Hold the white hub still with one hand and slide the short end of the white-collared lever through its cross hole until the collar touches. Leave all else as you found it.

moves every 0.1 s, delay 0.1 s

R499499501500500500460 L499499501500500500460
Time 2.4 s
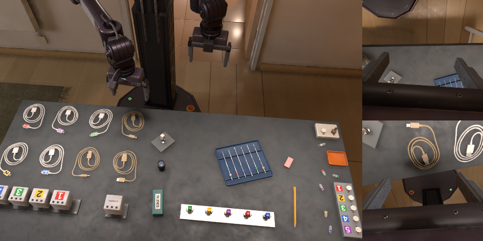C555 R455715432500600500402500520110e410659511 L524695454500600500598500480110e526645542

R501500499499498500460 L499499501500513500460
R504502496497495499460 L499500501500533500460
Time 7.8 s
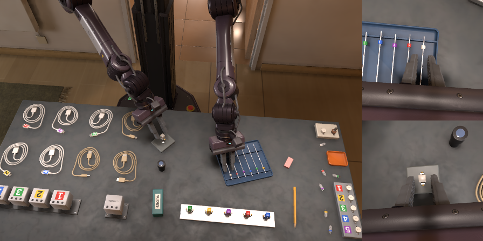C555 R483738406535587464427501432012e412653490 L541747376512587452403500477015e535656482

hold
hold
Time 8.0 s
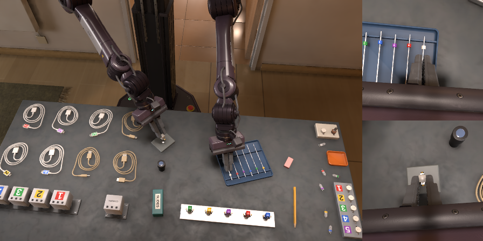C555 R483738406535587464427501432011e412653490 L541747376512587451403500477001e535656482

hold
L499480501
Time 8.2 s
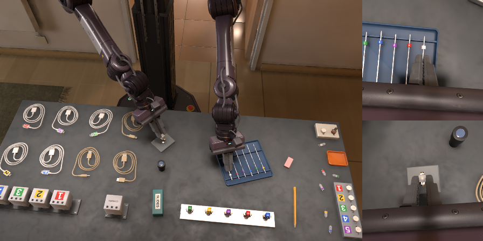C555 R483738406535587464427501432011e412653490 L541747376512587451403500477001e535656483

L498463502500501501500e506502516
L492463508501505503500e504502518
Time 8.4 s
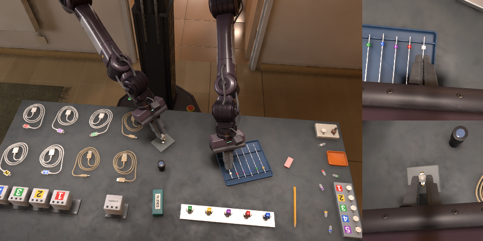C555 R483738406535587464427501432011e412653490 L541742376511587451403500477001e536656484

L484475514502510506500
L480487516503513509500
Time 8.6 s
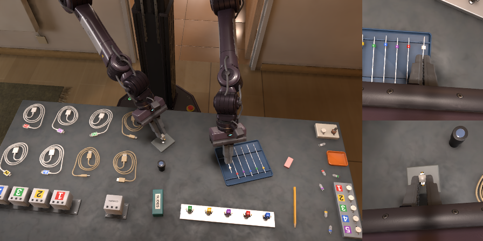C555 R483738406535587464427501432011e412654490 L539735378506587452402497482001e537656489

L478497519503515510500
L476500520503515511500
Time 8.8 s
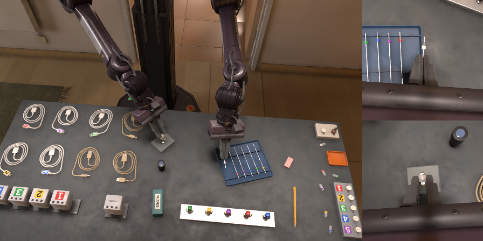C555 R483738406535587464427501432011e412653490 L533733383492589454401489495001e538656493

L476501521503515511500e496501498
L476501520503515511500e497501495
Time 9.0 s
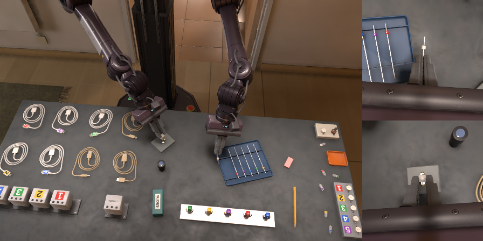C555 R483738406535587464427501432011e412653490 L529733387480589458402481506001e537657493

L476501521504515511500e500500491
L477500521504515511500e502499489
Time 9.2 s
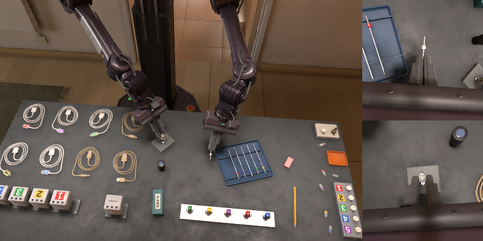C555 R483738406535587464427501432011e412654490 L523734391469588463405473516001e537657492

L477499521503515511500e503498487
L477499521503515511500e503497485
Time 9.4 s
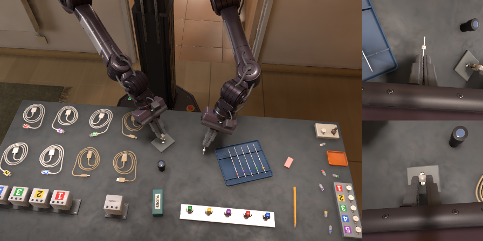C555 R483738406535587464427501432011e412654491 L519734396458585469410465526001e537656490

L478499521503515510500
L478499521503515510500
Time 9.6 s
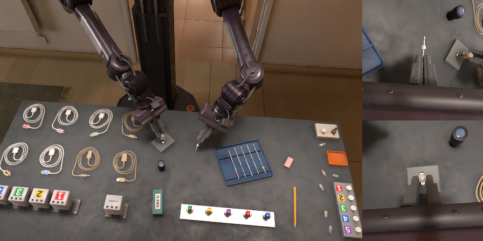C555 R483738406535587464427501432011e412654490 L515734399451583475415459532001e538656489

L478499522503516511500
L478499522503515511500e510492477
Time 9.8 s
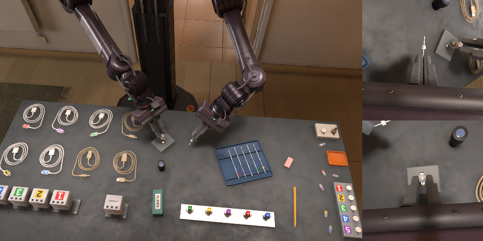C555 R483738406535587464427501432011e412654490 L510734403442580483422452541001e539655486

L478500522503515510500e511491477
L477505524503514509500e507491477
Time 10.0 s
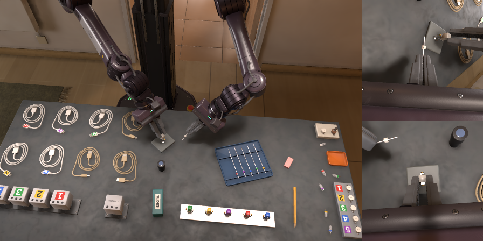C555 R483738406535587464427501432011e412653490 L504734409433574494434444550001e542653480

L476510524503512508500e503492477
L478510517502509506500e499493478
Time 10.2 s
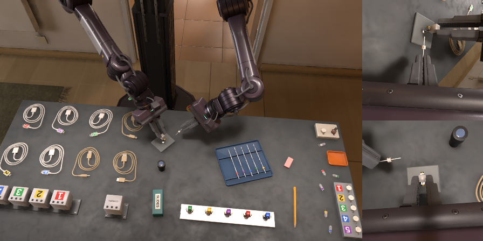C555 R483738406535587464427501432011e412653490 L499736414428569502443439554001e542651476

L481507508501505504500e496495479
L486503500501502502500e495495482
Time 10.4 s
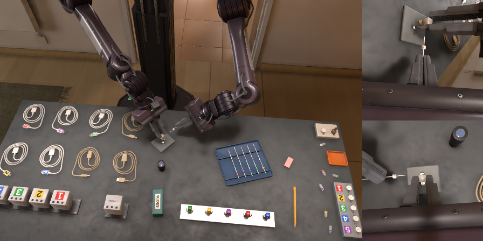C555 R483738406535587464427501432011e412654491 L495738416426567506447436556001e542650472

L490501496500501500500e496496486
L494499497
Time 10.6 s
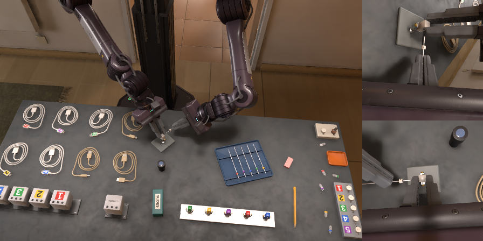C555 R483738406535587464427501432011e412653491 L493739415425566507448435556001e541650471

hold
hold
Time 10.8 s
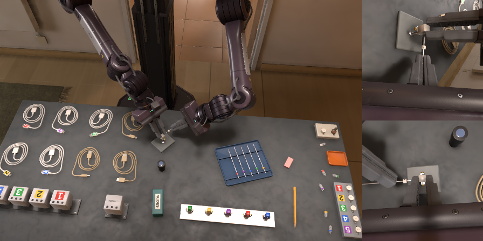C555 R483738406535587464427501432011e412654491 L493739415426567507448436556001e541650469

hold
L499499499
L498500497
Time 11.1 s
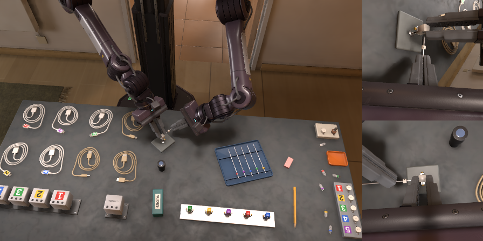C555 R483738406534587464427500432011e412654490 L493739415426567507448436556001e541649469

L497500498
L497499500e501496493
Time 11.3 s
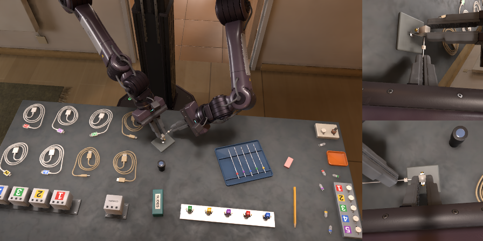C555 R483738406534587464427501432011e412654491 L492739413426566507448436556001e540649468

L498499501e503496494
L499499500e502497494
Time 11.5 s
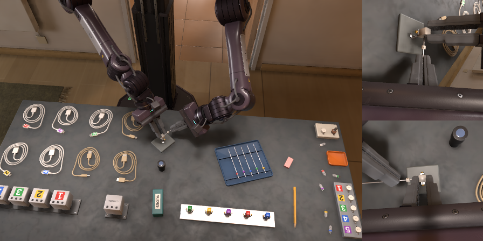C555 R483738406535587464427501432011e412653490 L492739413426567507448436556001e541648467

L498498500e500498494
L497498499e499498494
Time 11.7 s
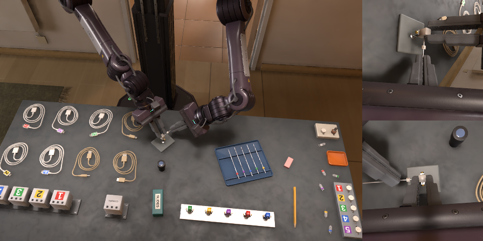C555 R483738406534587464427500432011e412653490 L492739413426567507448436556001e541648466

R500499501
hold
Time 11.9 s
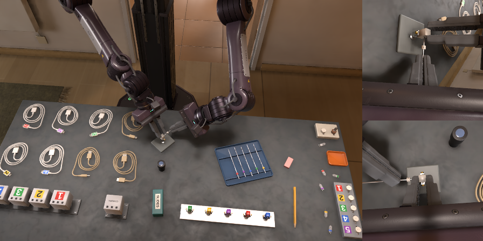C555 R483738406534587464427500432011e412653490 L491739413426566507448436556001e541648466

hold
hold
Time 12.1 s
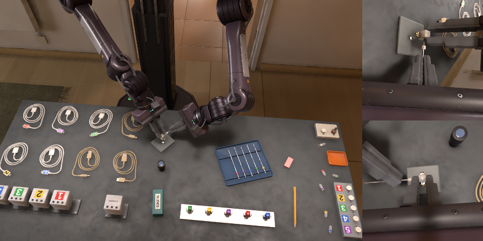C555 R483738406534587464427500432011e412653490 L491739413426566507448436556001e541648466

hold
hold
L500499502
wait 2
L498499501
L497499499
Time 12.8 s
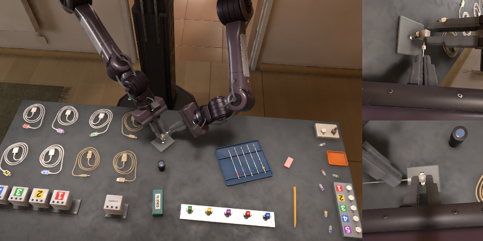C555 R483738406534587464427500432011e412653490 L491739413426566507448436556001e541648466

L496499498
L495499497
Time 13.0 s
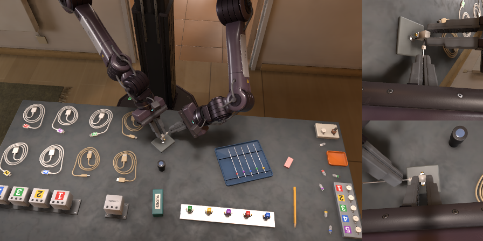C555 R483738406534587464427500432011e412653490 L491739412426566507448436556001e541648466

L494499496
L493499495
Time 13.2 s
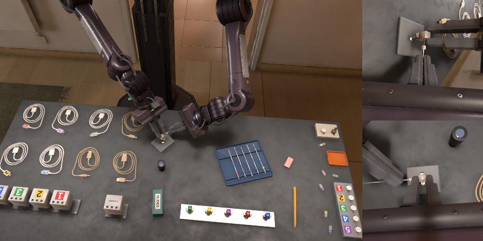C555 R483738406534587463427500432011e412653490 L490739412426566507448436556001e540647464

L494499497
L495499498
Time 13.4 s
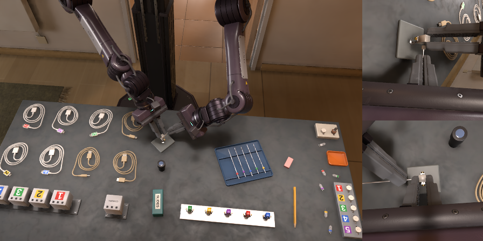C555 R483738406534587464427500432011e412653490 L489739411426567507448436556001e540647464

hold
hold
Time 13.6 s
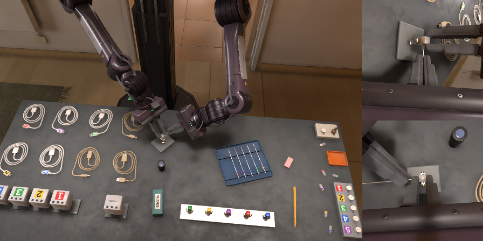C555 R483738406534587463427500432011e412653490 L489739411426567507448436556001e539647463

R500499502500500500500
hold
hold
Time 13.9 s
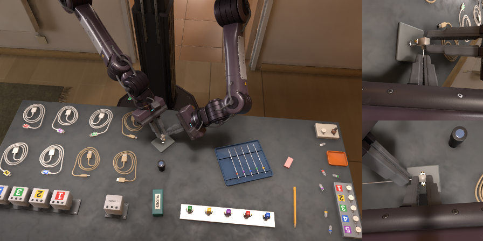C555 R483738406534587463427500432011e412653490 L489739410426567507448436556001e539647463

L499499501500500500515
hold
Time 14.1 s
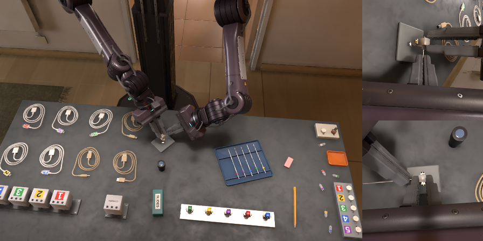C555 R483738406534587463427500432011e412653490 L489739410426567507448436556001e539647463

hold
hold
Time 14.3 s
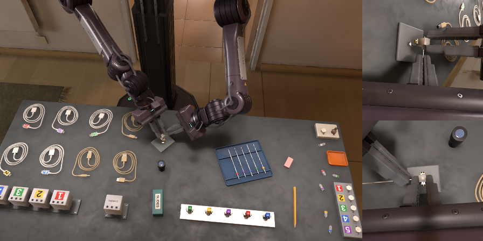C555 R483738406534587463427500432011e412653490 L489739410426566508448436556001e539647463

hold
hold
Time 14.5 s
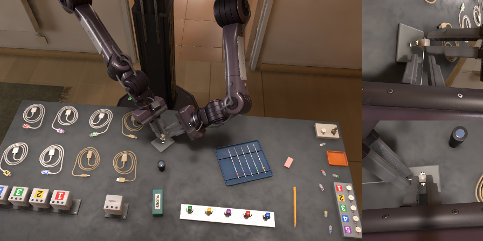C555 R483738406534587463427500432011e412654491 L489739410426566507448436556016e539647463

R499499501 L502496502
L513485501
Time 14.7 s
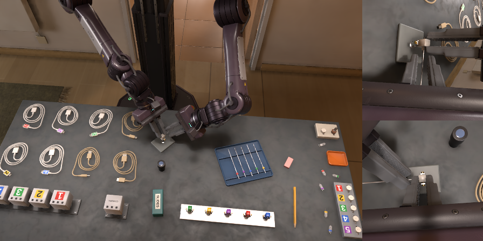C555 R483738406534587463427500432011e412654491 L489739410426566507448436556016e539647463

L525473499e529492509
L529467499e537486508
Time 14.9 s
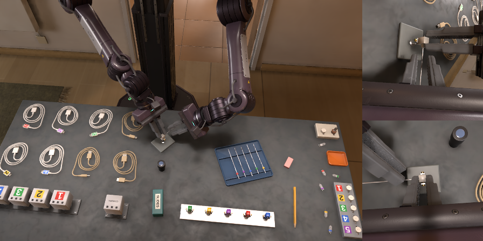C555 R483738406534587464427500432011e412653490 L493735410426567507448436556016e541647464

R499499501500500500519 L526468500e533483505
L514480501e518488501
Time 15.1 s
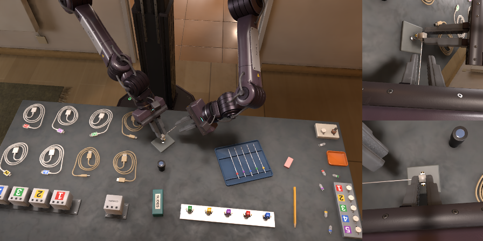C555 R483738406534587463427500432011e412654491 L501727409426567507448436556016e554642468

Le505495498
hold
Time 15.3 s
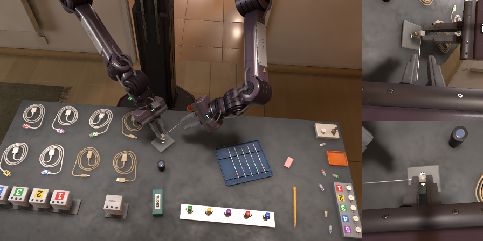C555 R483738406534587464427500432012e412654490 L502725409426567507448436556016e555641468

hold
hold
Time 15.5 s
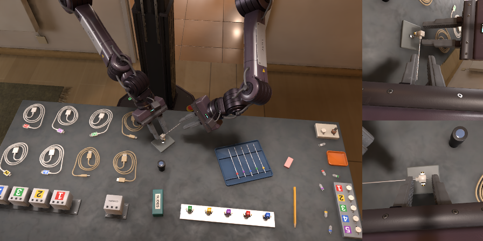C555 R483738406534587464427500432030e412654490 L501725409426567507448436556016e555641468

hold
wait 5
R499497502
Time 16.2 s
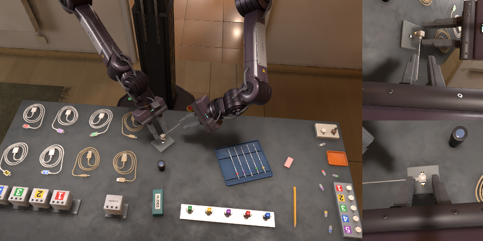C555 R483738406534587464427500432030e412654490 L501725409426566507448436556016e555641468

R497486504
R494474508
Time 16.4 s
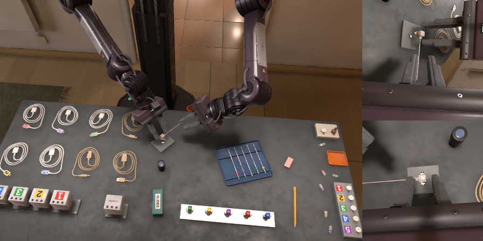C555 R483737406534587464427500432030e412654491 L501725409426566507448436556016e555641468

R490469511
R488472513
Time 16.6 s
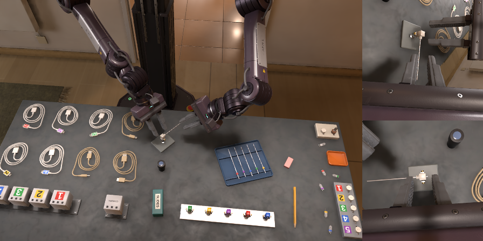C555 R482732407534587464427500432030e409655494 L502725409426566507448436556016e555641468

R492483509
L500499501
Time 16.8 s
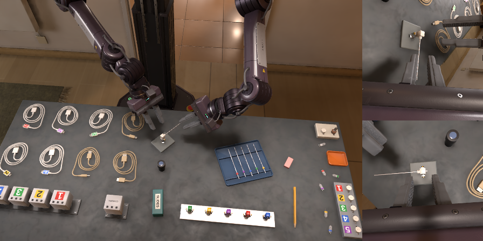C555 R479726410534587464427500432030e405657498 L501725409426566507448436556016e555641468

hold
R500499500
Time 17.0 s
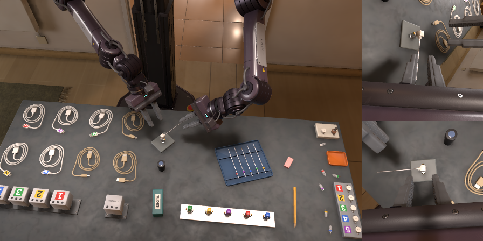C555 R478724411534587464427500432030e404657498 L501725409426566507448436556016e555641468

hold
hold
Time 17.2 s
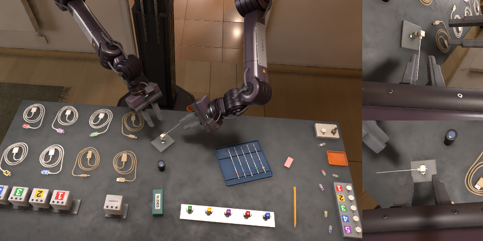C555 R479724410534587464427500432030e404657498 L502725409426566507448436556016e555641467

hold
hold
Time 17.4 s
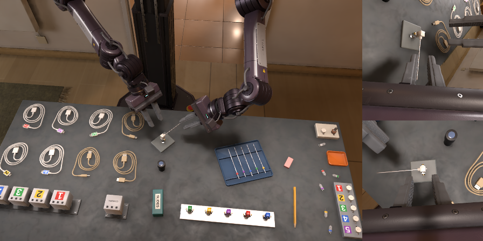C555 R479724410534587464427500432030e404657498 L502725409426566507448436556016e555641468

hold
hold
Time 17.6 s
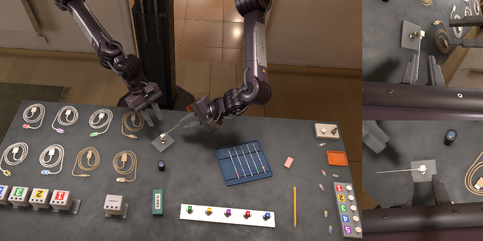C555 R479724410534587464427500432030e404657498 L502725409426566507448436556016e555641468

hold
hold
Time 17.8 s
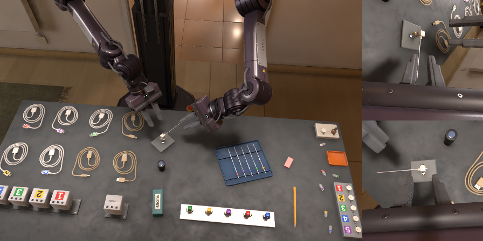C555 R479724410534587464427500432030e404657498 L502725409426566507448436556016e555641468

hold
hold
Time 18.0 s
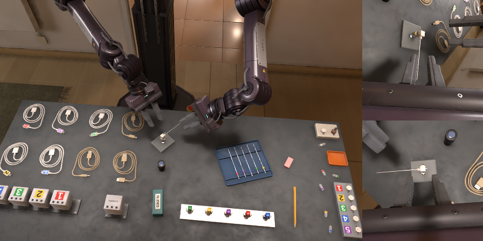C555 R479724410534587464427500432030e404657498 L502725409426566507448436556016e555641468

hold
hold
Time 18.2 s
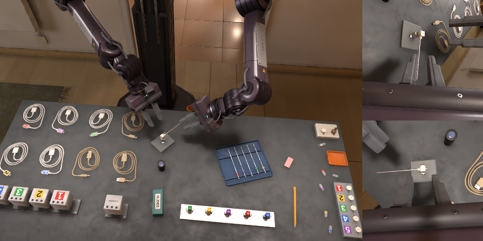C555 R479724410534587464427500432030e404657498 L502725409426566507448436556016e555641468

done
